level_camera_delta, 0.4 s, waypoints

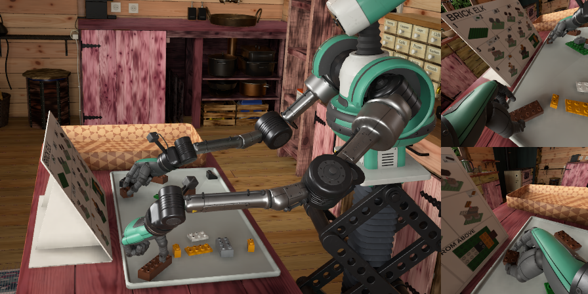R -246 674 1585, -57 77 -30, -48 -1 88, 15, tips 15 24 124, 15 65 125, 7 44 69, -10 40 61, -21 40 55. L -130 655 1170, 16 94 31, 88 1 -47, 29, tips 15 -16 124, 15 -77 125, 6 -43 74, -10 -40 66, -22 -39 59. Base. Camera 711, 1 32 95, 100 -4 0

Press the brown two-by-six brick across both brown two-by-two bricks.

R567467520499478499485t502524493i504477492m500500496r500501496l500501497 L500500500500500500501t500500500i500500500m500500500r500500500l500500500 B500500500
